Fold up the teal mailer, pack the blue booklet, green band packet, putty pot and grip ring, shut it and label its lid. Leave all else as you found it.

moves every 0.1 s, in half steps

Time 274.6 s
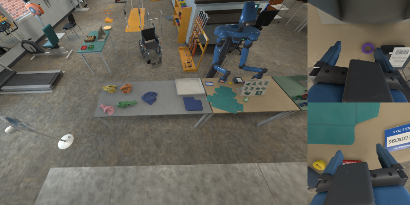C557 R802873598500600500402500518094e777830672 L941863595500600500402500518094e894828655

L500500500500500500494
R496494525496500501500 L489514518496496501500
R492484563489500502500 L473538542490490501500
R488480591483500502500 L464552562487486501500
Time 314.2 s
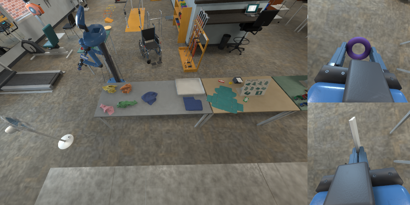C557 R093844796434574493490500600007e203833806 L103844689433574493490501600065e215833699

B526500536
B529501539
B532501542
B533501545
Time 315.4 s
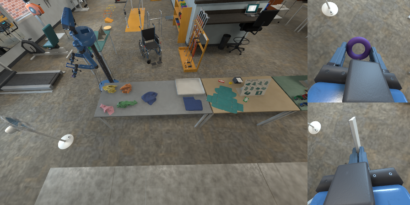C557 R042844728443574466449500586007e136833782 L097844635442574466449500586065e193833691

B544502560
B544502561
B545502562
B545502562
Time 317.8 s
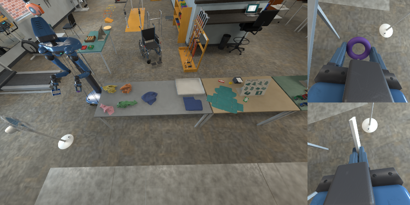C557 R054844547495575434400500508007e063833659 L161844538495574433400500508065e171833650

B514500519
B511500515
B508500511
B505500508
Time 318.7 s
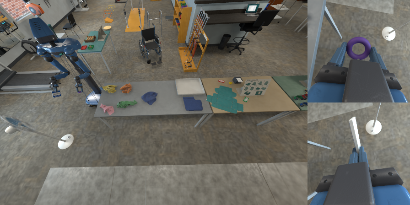C557 R060844538498574433400500502007e063833650 L167844535499574433400500502065e171833648

B502500500
B504500500
B507501500
B510501500
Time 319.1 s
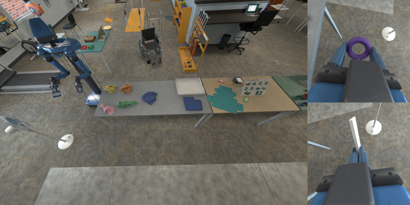C557 R060844536499574433400500502007e063833648 L167844534499574433400500502065e171833646

B512501500
B513501500
B515501500
B518501500
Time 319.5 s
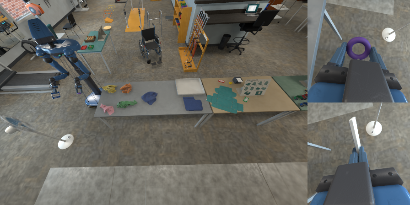C557 R060844530498574433400500502007e063833642 L168844528499574433400500502065e171833640

B520502500
B522502501
B524502501
B526502500
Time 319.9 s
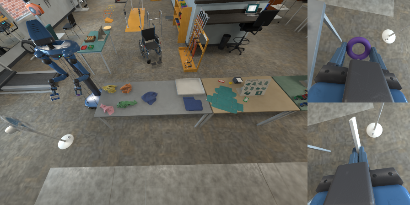C557 R061844522499574433400500502007e064833633 L168844520499574433400500502065e172833631

B527503500
B529502500
B531502500
B533503500
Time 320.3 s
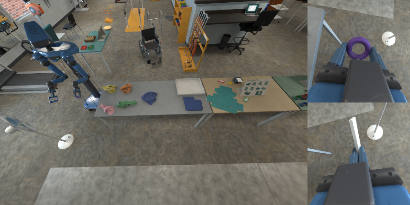C557 R062844510499574433400500502007e065833620 L169844507499574433400500502065e173833618

B534503501
B536503501
B537503500
B539503500
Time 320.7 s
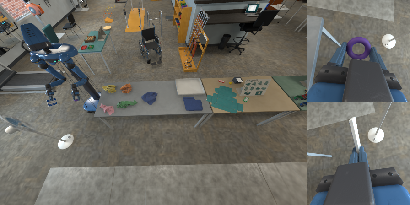C557 R063844492499574433400500502007e066833604 L171844490499574433400500502065e174833602

B540503501
B540504501
B541504500
B543503500
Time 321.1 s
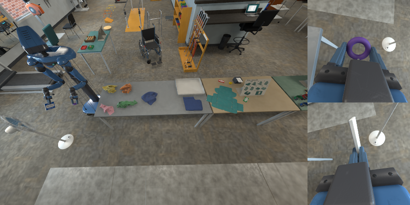C557 R064844476499574433400500502007e067833586 L172844474499574433400501502065e175833584

B544503500
B544504500
B545504501
B545504501
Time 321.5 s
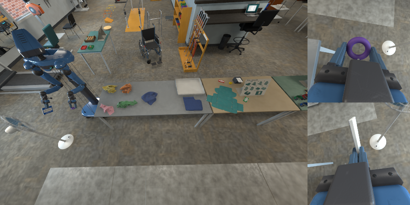C557 R066844457499574433400500502007e068833566 L173844455499574433400500502065e176833565

B545504500
B546504500
B546503501
B546503501
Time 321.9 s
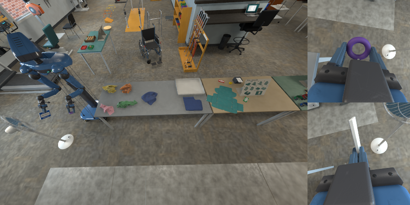C557 R067844434499574433400500502007e069833546 L175844432499574433400500502065e177833545

B546504500
B546504500
B545504501
B545504501
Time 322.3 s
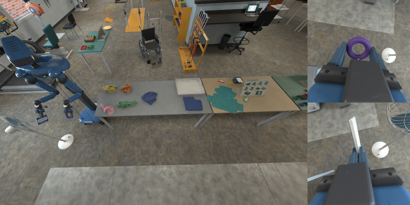C557 R069844414499574433400500501007e071833526 L176844412499574433400500501065e179833525

B544504500
B544503500
B543503500
B542503501
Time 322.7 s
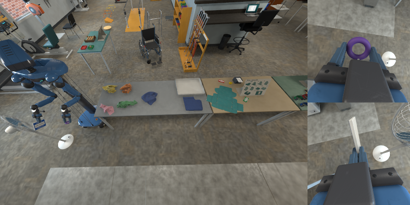C557 R070844394499574433400500501007e072833506 L177844393499574433400500501065e180833505

B541504501
B541504500
B539503500
B538503501
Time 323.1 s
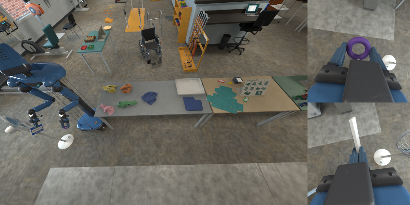C557 R071844378499574433400500501007e073833489 L179844377499574433400500501065e181833487

B537503501
B535503500
B533502500
B532503500
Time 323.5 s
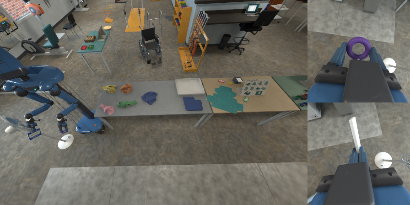C557 R073844360499575433400500501007e074833473 L180844359500574433400500501065e182833472

B530503500
B528502500
B527502501
B525502501
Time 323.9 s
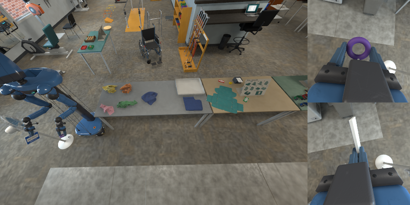C557 R074844348499574433400500501007e075833460 L181844347500574433400500501065e183833459

B523502500
B521502500
B519502500
B517501500
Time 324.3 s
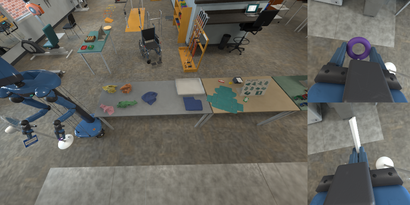C557 R075844338499575433400500501007e076833451 L182844337500574433400500501065e184833450

B515501500
B513501500
B510501500
B508500500
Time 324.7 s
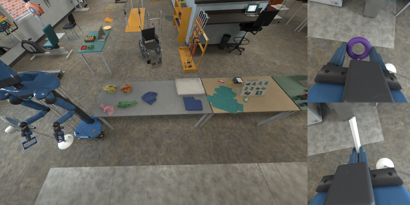C557 R075844332499575433400500501007e076833445 L182844331500574433400500501065e184833444

B506500500
B504500500
hold
B501500502
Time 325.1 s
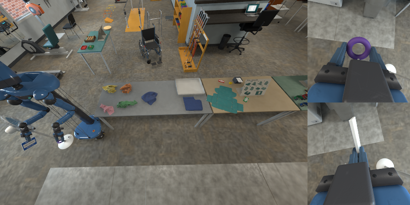C557 R075844331499575433400500501007e076833443 L182844330500574433400500501065e184833442

B504500506
B507500510
B510501514
B513501519
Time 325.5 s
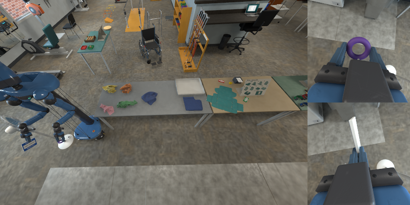C557 R078844327501574433400500498007e077833439 L186844329502574433400500498065e185833441

B516500523
B518500526
B520500530
B523500534
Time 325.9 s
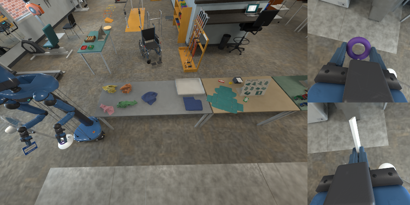C557 R088844315507574434400500490007e077833427 L195844326507574433400500490065e185833438

B526501538
B528501541
B530501544
B533501547
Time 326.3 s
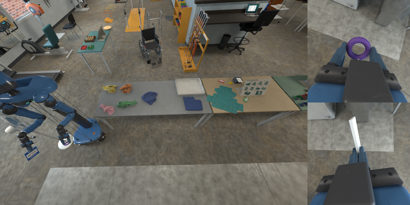C557 R105844299515574435403500478007e081833408 L210844322515574435402500478065e186833432

B535502550
B536501553
B537501555
B539502557
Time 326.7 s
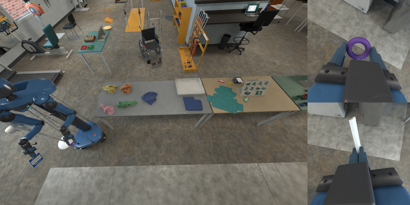C557 R126844283524574438407500465007e088833385 L227844321524574437406500465065e188833426

B541502559
B542502561
B543502563
B544503564
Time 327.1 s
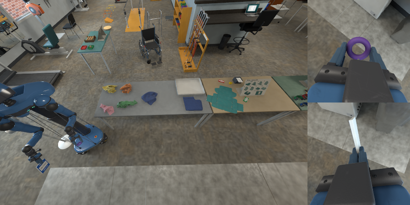C557 R157844267535574443415500448007e102833360 L249844323535574443415500448065e192833418

B545502565
B545502565
B545502566
B545503566
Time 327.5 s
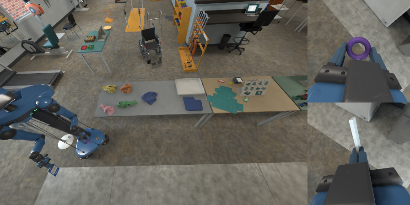C557 R194844256545574451427500432007e121833336 L273844329546574451427500432065e198833411

B545502566
B545502566
B544502565
B543503563
